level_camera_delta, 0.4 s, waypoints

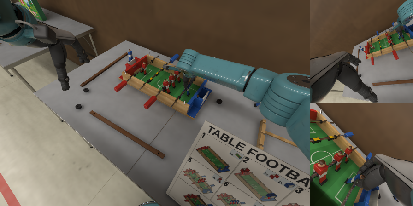R 158 468 503, 1 100 2, 52 -3 86, 13, tips 15 33 124, 21 61 125, 4 60 126. L -214 237 306, 0 100 -3, -8 -3 -100, 96, tips 15 12 123, 21 -106 124, 4 -106 125. Base. Camera 556, 0 77 63, 100 0 0

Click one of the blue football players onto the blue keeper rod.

R500500500500500500511t500493500i500507500m500508500 L500500500
